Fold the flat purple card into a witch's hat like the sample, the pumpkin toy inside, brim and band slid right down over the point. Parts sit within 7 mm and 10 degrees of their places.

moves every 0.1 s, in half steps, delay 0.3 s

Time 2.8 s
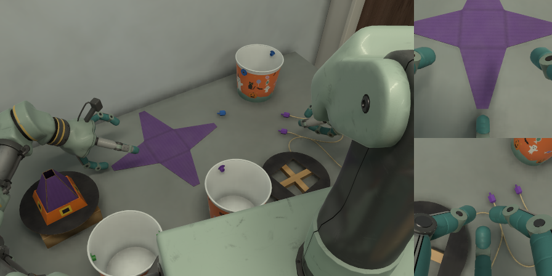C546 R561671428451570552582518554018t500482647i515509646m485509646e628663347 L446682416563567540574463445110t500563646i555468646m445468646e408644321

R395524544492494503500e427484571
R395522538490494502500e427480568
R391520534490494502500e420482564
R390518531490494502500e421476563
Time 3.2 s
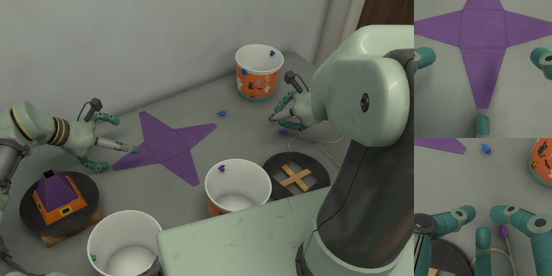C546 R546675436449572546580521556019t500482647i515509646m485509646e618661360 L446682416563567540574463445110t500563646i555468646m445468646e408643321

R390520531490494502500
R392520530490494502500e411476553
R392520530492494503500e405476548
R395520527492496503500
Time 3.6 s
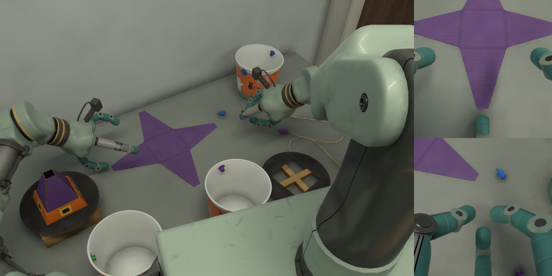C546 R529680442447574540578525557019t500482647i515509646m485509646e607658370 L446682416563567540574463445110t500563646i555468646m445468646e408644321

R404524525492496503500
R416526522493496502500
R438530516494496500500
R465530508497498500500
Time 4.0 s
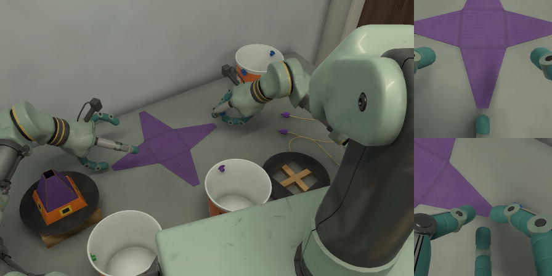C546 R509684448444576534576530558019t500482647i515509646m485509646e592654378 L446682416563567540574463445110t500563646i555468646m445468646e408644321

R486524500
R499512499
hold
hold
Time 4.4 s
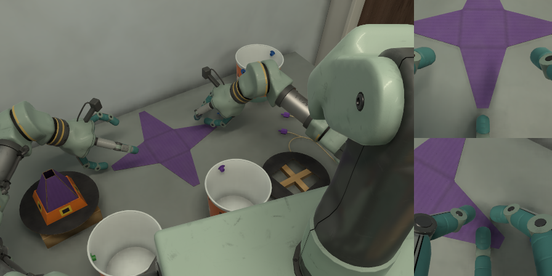C546 R499689451443577530574532559019t500482647i515509646m485509646e580652381 L446682416563567540574463445110t500563646i555468646m445468646e408644321

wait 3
R503496497 L503494497
R503494497 L504492496
hold
hold
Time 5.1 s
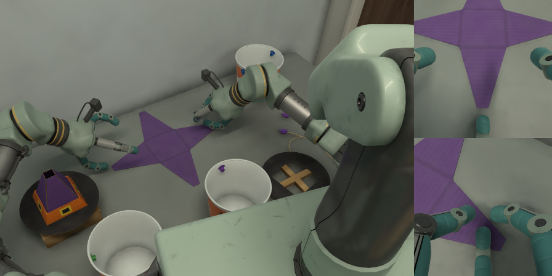C546 R498691451443577530574532559019t500482647i515509646m485509646e579653381 L446682416563567540574463445110t500563646i555468646m445468646e408644321

hold
hold
R503512497 L503506500
R504526496 L506514500
R504536496 L507520501
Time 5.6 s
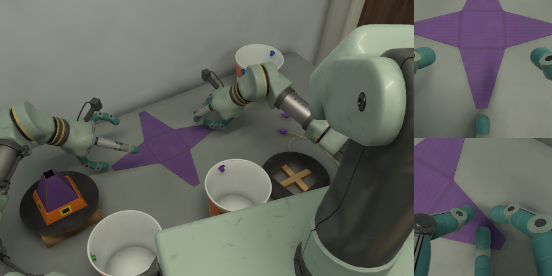C546 R499690451443577530574532559019t500482647i515509646m485509646e579653381 L446682415563567540574463445110t500563646i555468646m445468646e407643321

R503534497 L507520501499502501500
R501524499 L507518501
L507514501
Rm496502502 L509508503501500501500
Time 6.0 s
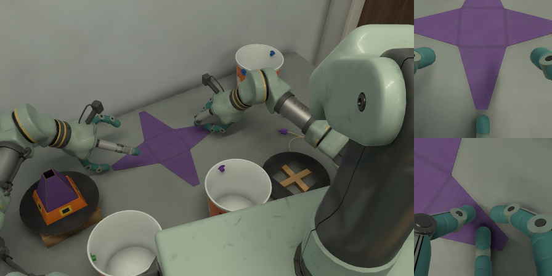C546 R499694451443577530574532559019t500482647i515509646m485509646e579654380 L446684416563567540574463445110t500563646i555468646m445468646e408644321

Rm494504503 L511504505
Rm493504504 L514502508
Rm492505504 L516500509
Rm491506504 L513500507
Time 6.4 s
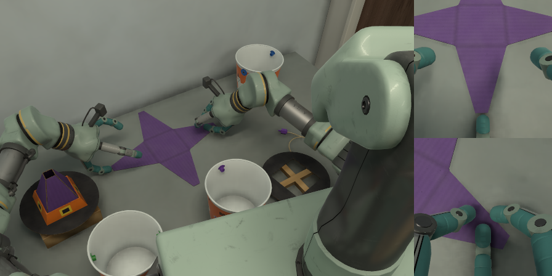C546 R499696451443577530575532559015t500482647i515509646m490506644e578655379 L448686416563567539574463444110t500563646i555468646m446469646e410645322

Rm490506504 Lm499499501
Rm489506504 L509502503
Rm489506504
Rm488506504
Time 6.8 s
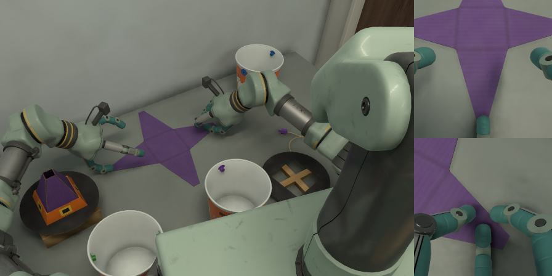C546 R499696451444577530575532559016t500482647i515509646m489506645e578655380 L449686417562568539575464444111t500563646i555468646m444469646e411645324

Rm487507505 Lm501499501
hold
Rm486507505
L507498501m502499501
Rm485508505 L507490501
L507480501
Rm484508505 L506470503m503500501
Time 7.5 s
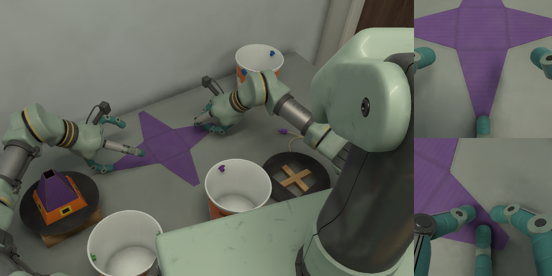C546 R499695451444577530575532559017t500482647i515509646m488507645e578655380 L449686417562568539575464444111t500563646i555468646m444468646e411645324

L507458504
Rm484509505 L511448505m505502501
Rm483509506 L517442508m506503501
Rm483509506 L524436512m507503501
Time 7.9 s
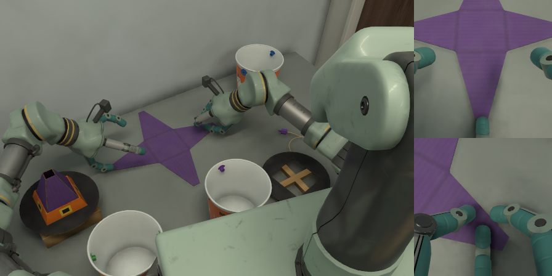C546 R499695451443577530574532559017t500482647i515509646m487507645e578655380 L450684417562568539575464444113t500563646i555468646m442466647e410644324

Rm483509506 L533434518m508504500e509480528
L542434523e516482532
Rm482510506 L550438528m508505501
L559444534m507504501
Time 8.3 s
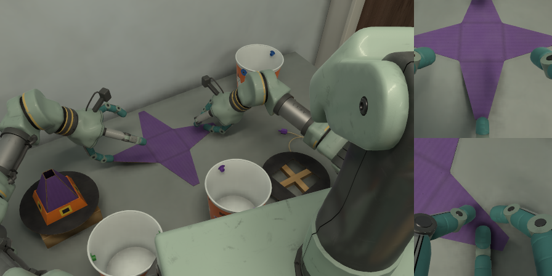C546 R499695451443577530574532559018t500482647i515509646m487508646e578655380 L451677418562568539575464444114t500563646i555468646m442466647e409640325

Rm481510506 L563452538
L568460539m503502501
Rm481510506 L568470539m500500501
L568480539m498499501
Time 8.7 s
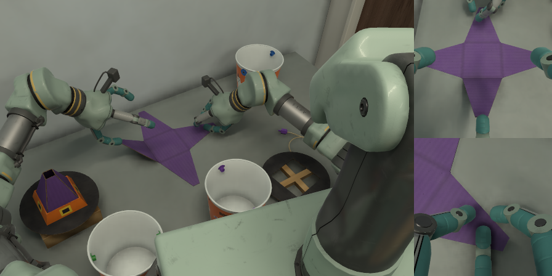C546 R499695451443577530574532559018t500482647i515509646m486508646e578655380 L457666422562568539575464444109t500563646i555468646m448469646e411637330

Rm480511506 L568488539m496498500
L568498539m495498500
L565506539m495498500
L563514538m496498500
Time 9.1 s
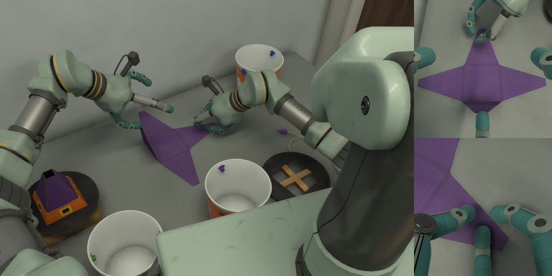C546 R499695451443576530574532559018t500482647i515509646m486508646e578655380 L468660429562568539574464444106t500563646i555468646m451471647e417634338

Rm479512506 L558522535
L553526531m499500499
L540534524
Rm479513506 L526542513
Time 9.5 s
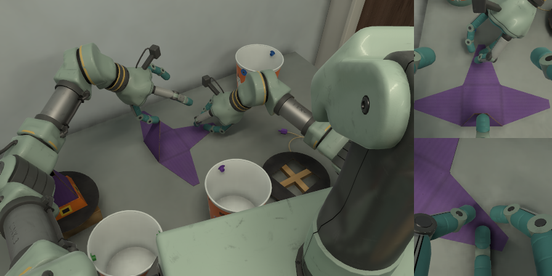C546 R499695451443576530574532559018t500482647i515509646m486508646e578655380 L477661435563567539574463444110t500563646i555468646m446469647e425633345

Rm478513506 L509552503
L491558492
L484558488
Rm478513506 L480556486e507532487
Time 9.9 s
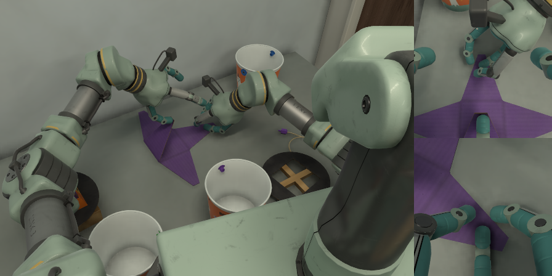C546 R499695451443576530574532559018t500482647i515509646m486508646e578655380 L485666440563567539574463444111t500563646i555468646m445469647e433634349

L486550492
Rm477514506 L496542496
L503534500
L507528501
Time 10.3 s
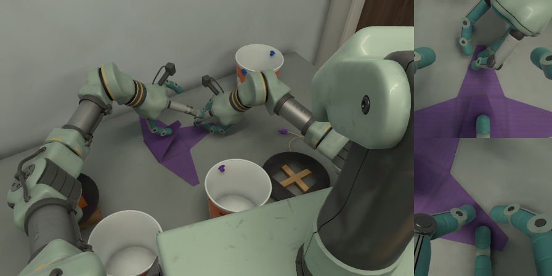C546 R499695451443576530574532559019t500482647i515509646m486508646e578655380 L484676439563567539574463444111t500563646i555468646m445469647e434639346

L506520500
L503512500m500499500
Rm477514506
Rm476514506 Lm499499500
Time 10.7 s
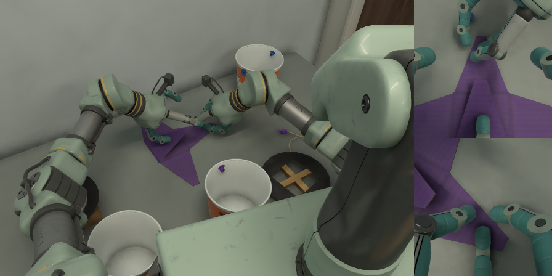C546 R499695451443576530574532559019t500482647i515509646m486508646e578655380 L484683439563567539574463444110t500563646i555468646m445469646e436642346

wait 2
R504504496 Lm498498500
R504494496
R513480493m476514506
R524466487e524498501 Lm497497500
